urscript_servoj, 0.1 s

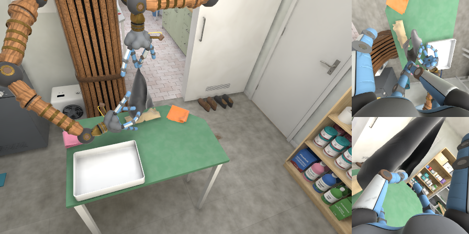R joints 24 65 -125 70 17 63 130, 561 146 1071, -31 95 10, 95 31 0, 28, tips 0 -24 179, 144 0 160, 0 24 179, -146 0 158. L joints 58 98 -84 137 100 -88 -65, 473 198 1311, 1 0 -100, 82 58 1, 0, tips 0 -1 179, 116 0 177, -5 -12 184, -115 0 177. Torso joints 555. Base. Camera 1378 15 1860, -64 30 -70, 34 94 9
servoj([0.4201, 1.1280, -2.1854, 1.2182, 0.3001, 1.1027, 2.2670]) # right
rq_move(219) # right
set_thumb([0.000, -0.024, 0.179]) # right
set_index([0.144, 0.000, 0.160]) # right
set_middle([0.000, 0.024, 0.179]) # right
set_ring([-0.146, 0.000, 0.158]) # right
servoj([1.0166, 1.7177, -1.4597, 2.3957, 1.7393, -1.5377, -1.1397]) # left
rq_move(255) # left
set_thumb([0.000, -0.001, 0.179]) # left
set_index([0.116, 0.000, 0.177]) # left
set_middle([-0.005, -0.012, 0.184]) # left
set_ring([-0.115, 0.000, 0.177]) # left
set_torso([0.555])
set_base([0.000, 0.000, 0.0000])

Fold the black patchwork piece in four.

servoj([0.3292, 1.1210, -2.1691, 1.1228, 0.2877, 1.1725, 2.3014]) # right
rq_move(218) # right
set_index([0.147, 0.000, 0.156]) # right
servoj([1.0174, 1.7174, -1.4589, 2.3968, 1.7398, -1.5374, -1.1398]) # left
set_thumb([0.000, -0.016, 0.169]) # left
set_index([0.115, 0.000, 0.177]) # left
set_middle([0.000, 0.021, 0.163]) # left
set_base([0.000, 0.000, -0.0001])
